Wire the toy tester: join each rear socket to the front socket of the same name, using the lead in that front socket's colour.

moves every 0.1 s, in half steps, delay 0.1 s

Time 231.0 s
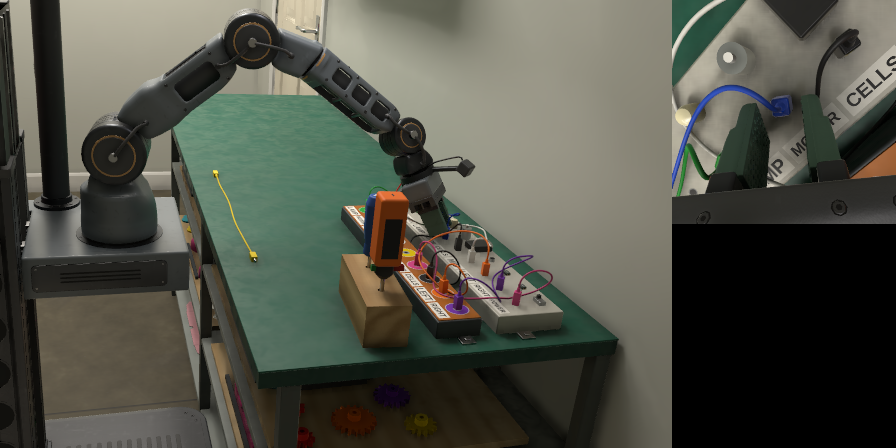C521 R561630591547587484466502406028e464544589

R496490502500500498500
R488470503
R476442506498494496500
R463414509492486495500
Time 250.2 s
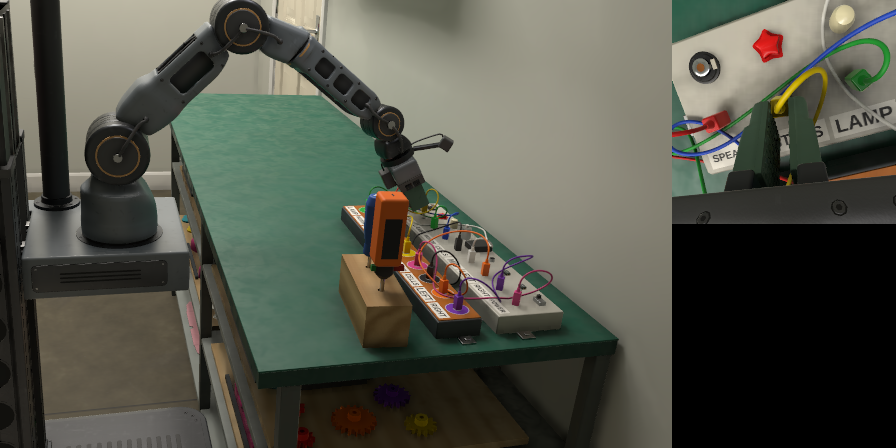C521 R553626617549587507514500401011e458539595

R500510500
R500512500
R500514500
R500518500
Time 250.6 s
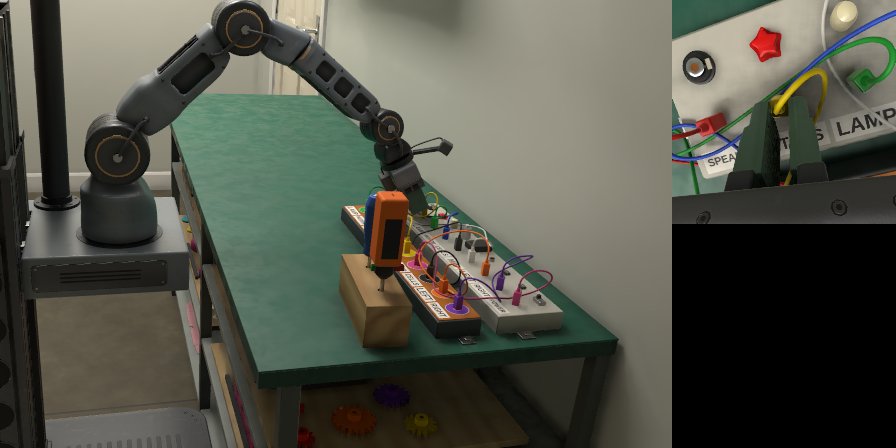C521 R553628617550587507514500401011e459540595

R500526500
R500532500
R500528500
R498524500
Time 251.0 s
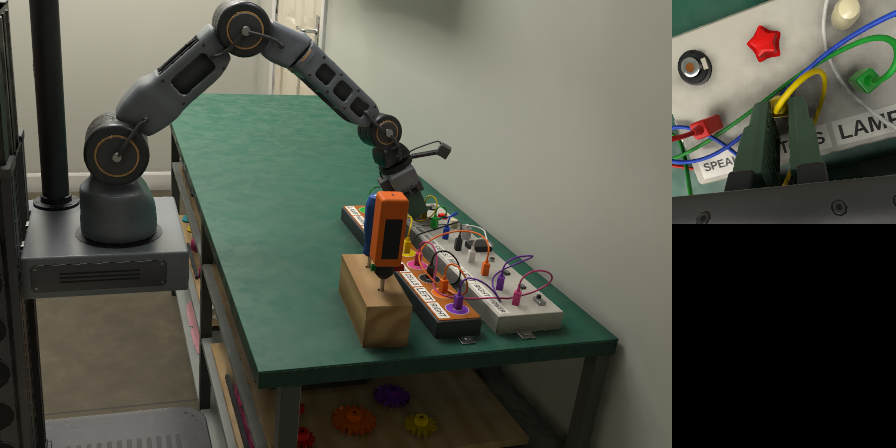C521 R553630617552585508514501401011e460541596

R498514500
R498502500
R498500500
hold
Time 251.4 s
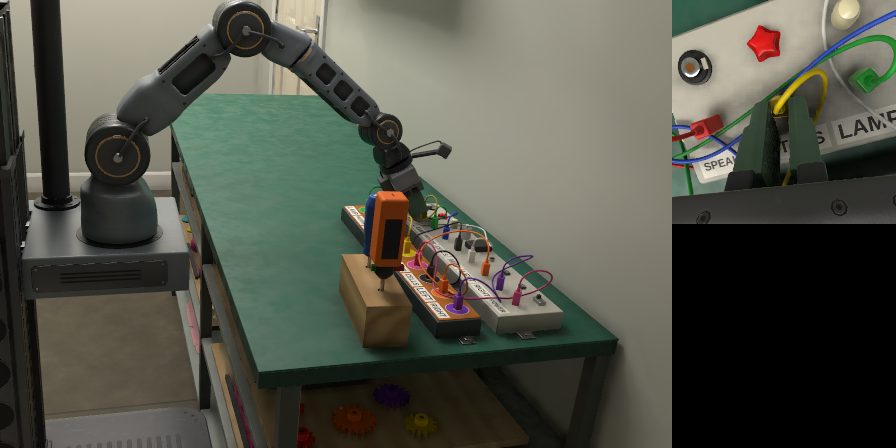C521 R553630617550586507514500401011e459541595

hold
R498494500
R498488500
R498482500
R498476500
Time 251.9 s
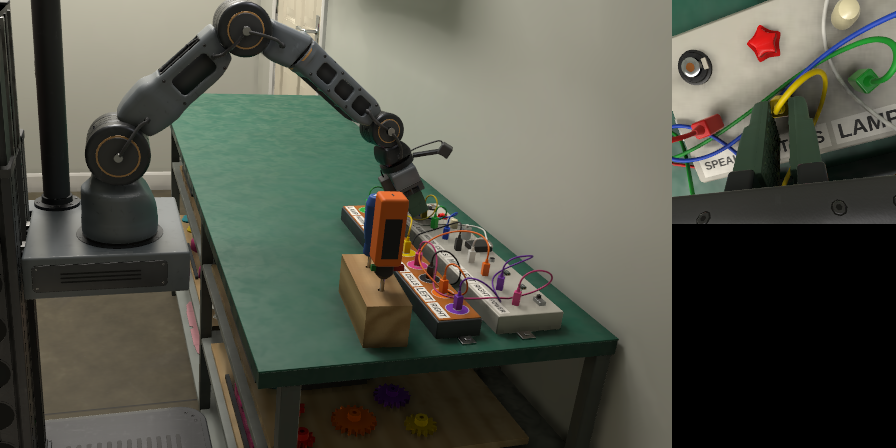C521 R553629617549587507514500401011e459540595

R498472498
R496476498
R492492495
R489498491
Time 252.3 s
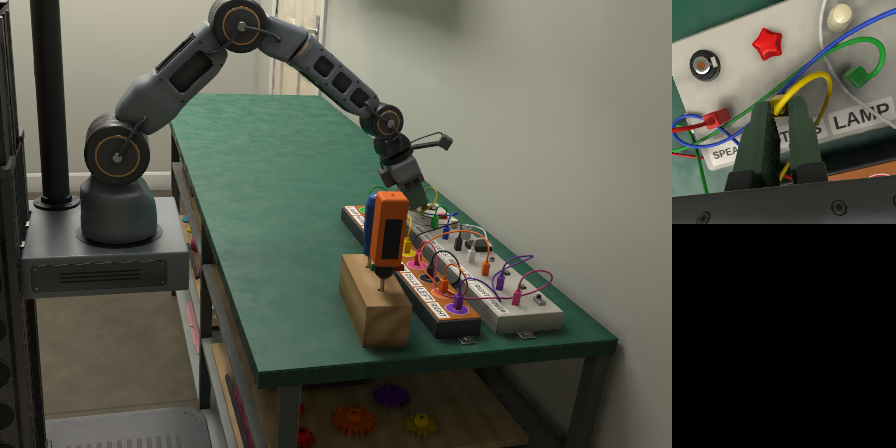C521 R553625617549587507514500401011e457538595

R487504489
R491508493
R496510496
R502510502
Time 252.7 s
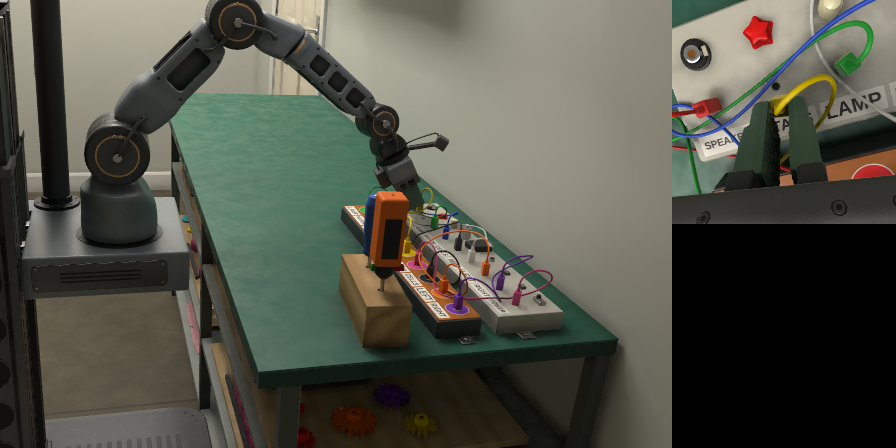C521 R550626615549587507514500401011e456537594

R508508505
R511502509
R511500509
R511498507
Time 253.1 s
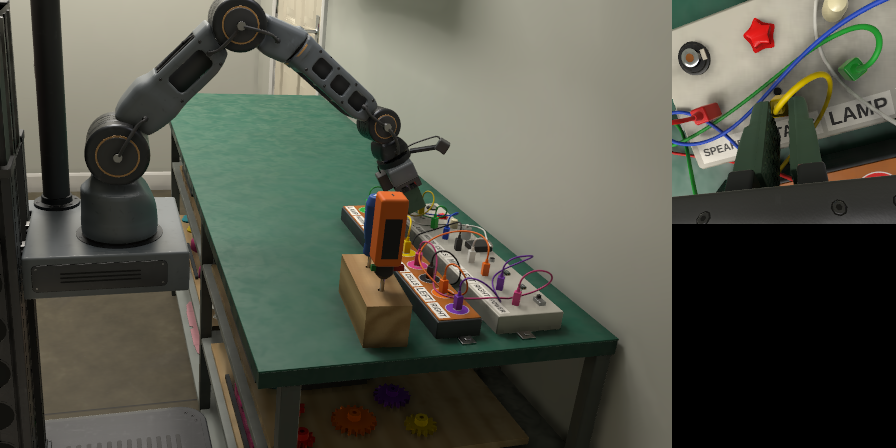C521 R552627616549587507514500401011e458539595

R506498504
R502500502
hold
hold
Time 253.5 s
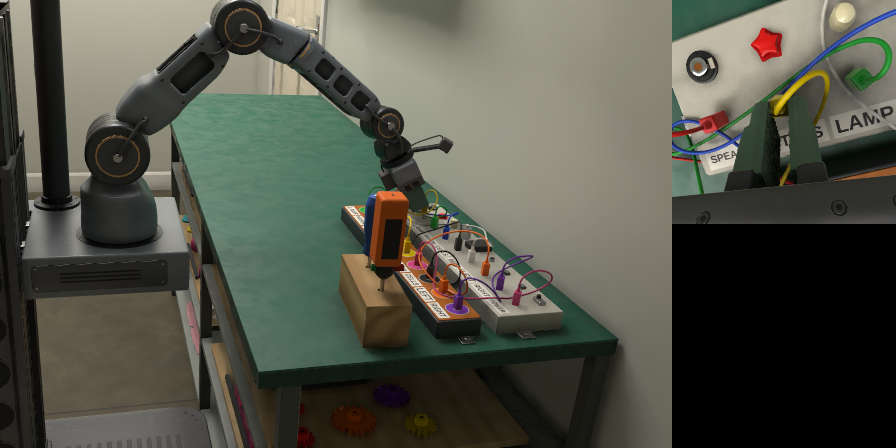C521 R553627617549587507514500401011e458540595

R502500498500490500500
R502500498502480500500
R504500498502472500500
R504502500500468500500
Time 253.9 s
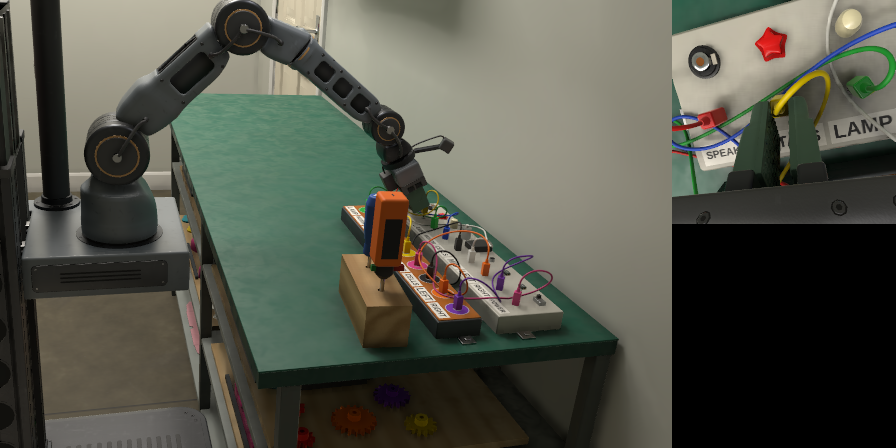C521 R554627617548587514527501404011e459540594

R508502501500466500500
R510500503500466500500
R513500507500470500500
R515500507500476500500
